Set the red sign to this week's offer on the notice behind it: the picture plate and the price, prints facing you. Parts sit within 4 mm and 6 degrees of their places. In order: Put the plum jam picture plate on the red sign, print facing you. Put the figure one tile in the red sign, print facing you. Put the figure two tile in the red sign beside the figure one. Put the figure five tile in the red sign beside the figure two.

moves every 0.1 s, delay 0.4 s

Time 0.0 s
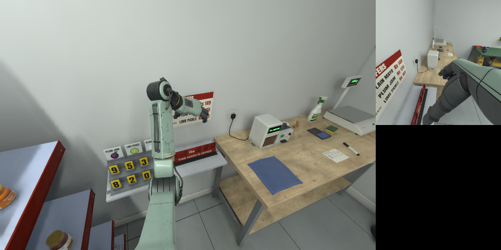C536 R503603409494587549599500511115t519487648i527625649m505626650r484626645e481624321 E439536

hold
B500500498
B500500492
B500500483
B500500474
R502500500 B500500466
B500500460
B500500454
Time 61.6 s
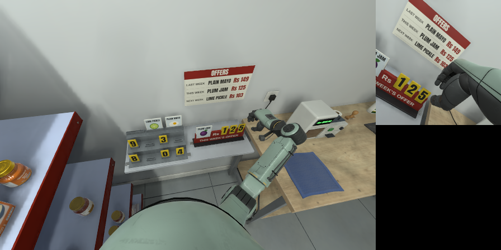C549 R591660387494592539485461591031t519531649i527581650m505581650r484581645e545648283 E494549

R500500500
hold
hold
hold
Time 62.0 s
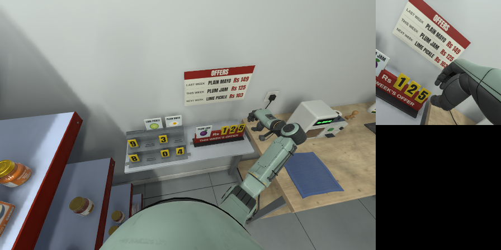C549 R591660387494592539485461591031t519531649i527581650m505581650r484581645e545648283 E494549

hold
hold
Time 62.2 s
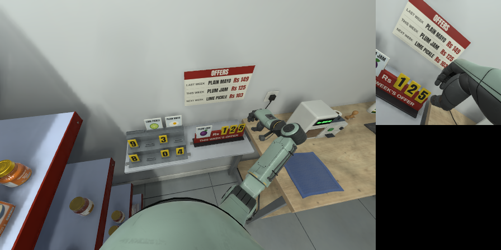C549 R591660387494592539485461591031t519531649i527581650m505581650r484581645e545648283 E494549

hold
hold
hold
hold
hold
R500500500
done
